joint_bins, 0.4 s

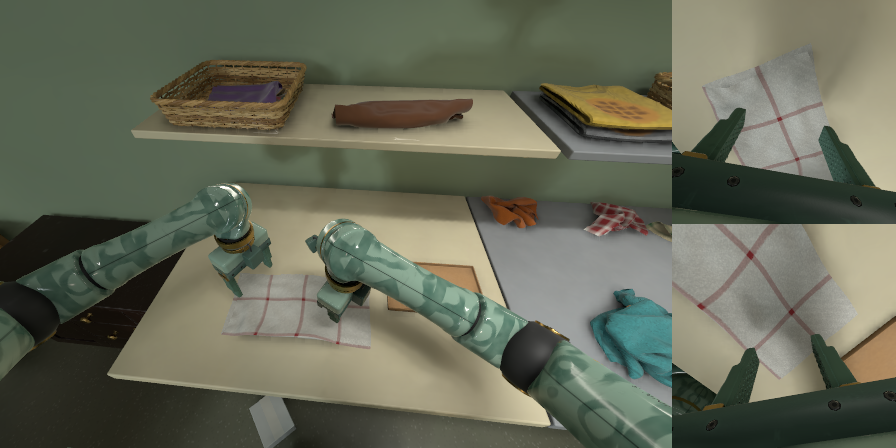R joints 49 5 -64 98 89 -137 61, 399 18 898, 10 1 -99, 88 -47 9, 58. L joints 50 42 -55 104 100 -120 -28, 444 228 899, 0 -1 -100, 88 -48 0, 82. Torso joints 368. Base. Head 6 46. Camera 136 9 1406, 69 7 -72, 10 -99 0

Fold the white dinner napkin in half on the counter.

123 112 119 127 117 122 200 145 135 107 125 111 125 121 78 183 128 128 128 128 128 128
